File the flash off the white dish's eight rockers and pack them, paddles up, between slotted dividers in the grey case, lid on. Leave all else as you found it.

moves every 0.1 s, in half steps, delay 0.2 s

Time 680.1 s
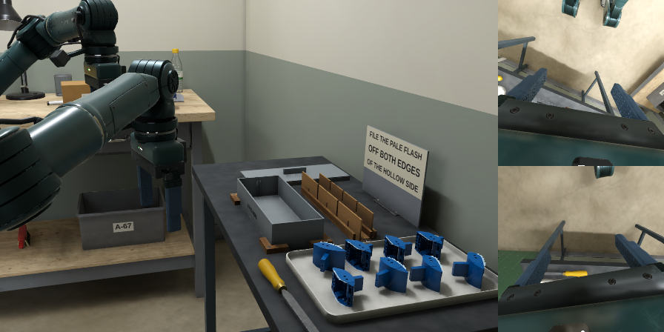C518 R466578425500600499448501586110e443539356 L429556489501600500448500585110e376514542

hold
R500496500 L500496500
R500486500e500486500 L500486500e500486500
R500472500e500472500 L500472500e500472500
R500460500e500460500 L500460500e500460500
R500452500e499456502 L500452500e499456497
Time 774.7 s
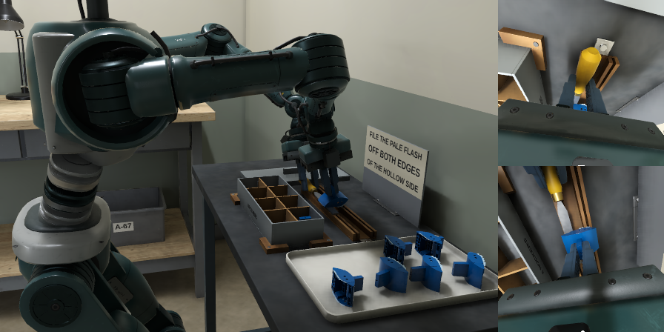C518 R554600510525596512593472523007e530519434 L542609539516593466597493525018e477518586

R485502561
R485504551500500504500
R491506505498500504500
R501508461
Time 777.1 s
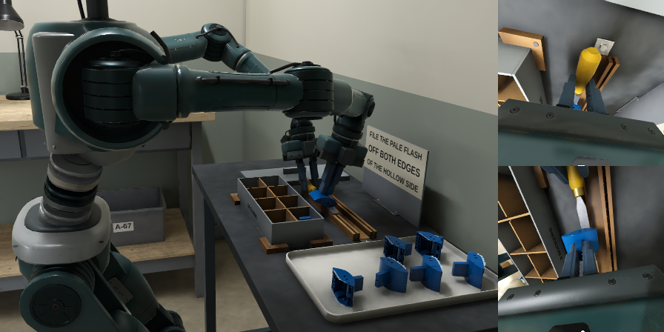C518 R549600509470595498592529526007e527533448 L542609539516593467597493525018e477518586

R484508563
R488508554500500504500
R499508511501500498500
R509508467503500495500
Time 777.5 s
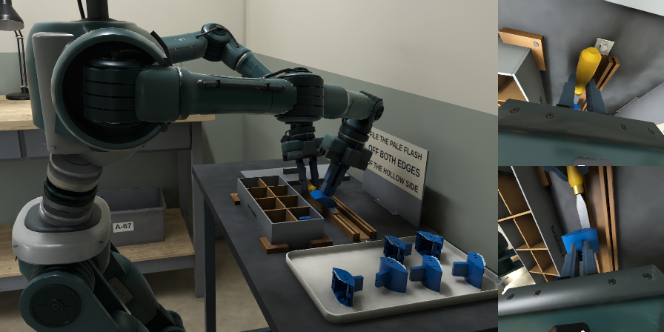C518 R548599515464593495590536524007e520536461 L542609539516593467597493525018e477518586

R518508438502500492500
R518508438502500492500
R510506463
hold
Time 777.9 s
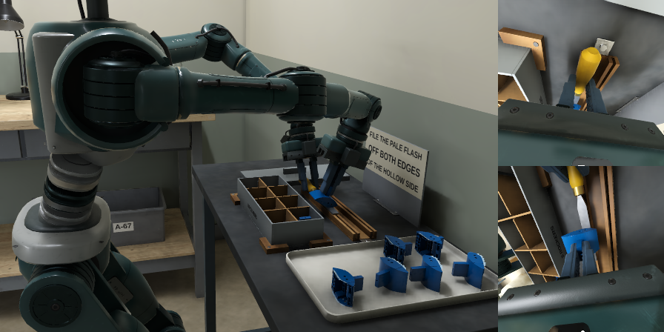C518 R550600508468595497591532525007e527533447 L542609539516593466597493525018e477518586

hold
R501492498500498500500
R499480493501494498500
R491464487503484495500
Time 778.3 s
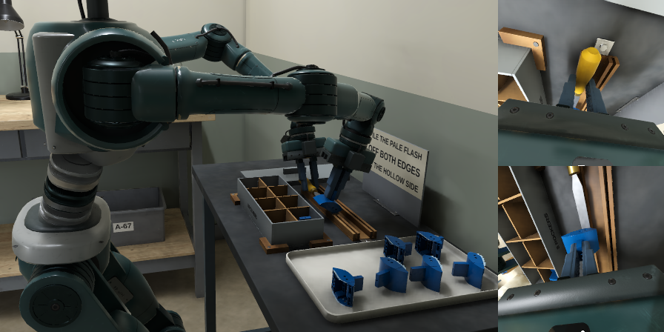C518 R550600505469595497592531526007e528533445 L542609539516593466597493525018e477518586

R481460478504470491500 L500508500
R469460468507452485500
R458468457510436483500
R451480449515426481500 L500510500
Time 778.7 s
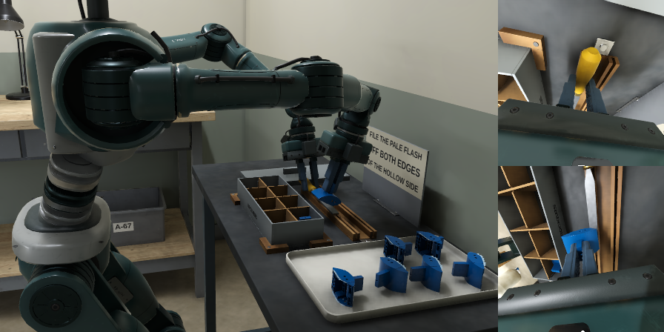C518 R547593502475597494588525541007e530526436 L542609539516593466597493525018e477518586

R448490445518420480500
R445498446521420483500
R445500448522420486500e491490410
R445500446525418489500
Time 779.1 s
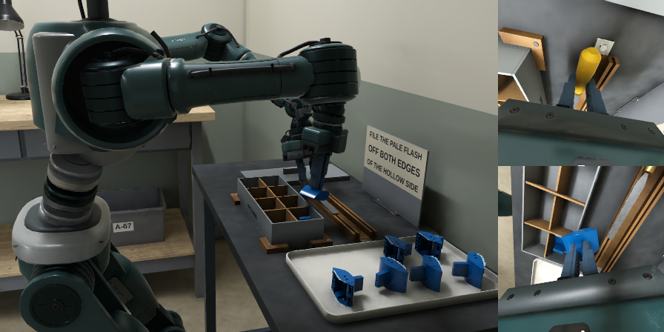C518 R537589491493600496556507582007e530520418 L542609539516593466597493525018e477518586

R447500447523420493500
R453502454521432497500
R460502462519442498500
R472502474513458500500
